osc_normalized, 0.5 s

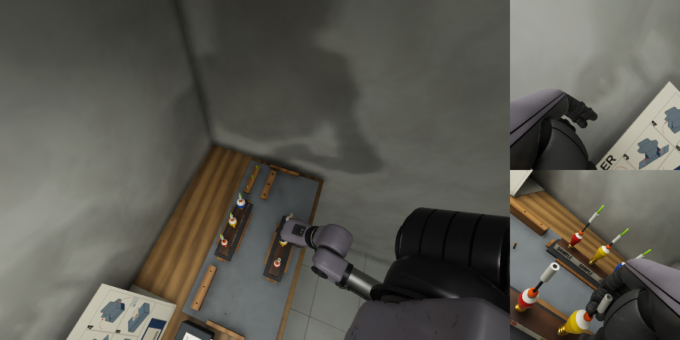R 212 -278 162, 1 -9 -100, 98 17 0, 24, tips 16 27 124, 22 66 125, 5 66 125, -11 40 66, -27 38 60. L 450 340 395, 0 0 -100, -100 0 0, 96, tips 15 12 123, 26 -105 124, 5 -106 125, -16 -106 122, -40 -102 103. Base. Head -54 60. Camera 199 -54 987, 29 -40 -87, -81 -58 0

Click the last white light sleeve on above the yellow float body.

[0.020, 0.001, -0.020, 0.000, 0.000, 0.000, 0.50, 0.000, 0.000, 0.000, 0.000, 0.000, 0.000, 0.000, 0.008, 0.002, 0.000, 0.000, 0.000, 0.000, 0.000, 0.000, 0.000, 0.000, 0.000, 0.000, 0.000, 0.000, -1.00, 0.000, 0.000, 0.000, 0.000, 0.000, 0.000, 0.000, 0.000, 0.000, 0.000, 0.000, 0.000, 0.000, 0.000, 0.000, 0.000, 0.000, 0.000, 0.000, 0.000]
